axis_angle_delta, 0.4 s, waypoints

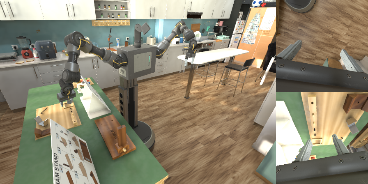R 100 -717 1054, -46 -5 -89, 10 -99 0, 58. L 344 454 1190, 0 0 -100, 0 100 0, 110. Base. Camera 1119 -877 1638, -68 56 -48, 64 77 1

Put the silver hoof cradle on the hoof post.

right position: 0.0 0.0 0.0
left position: 0.0 0.0 0.0
base: -1.7 0.0 0.0
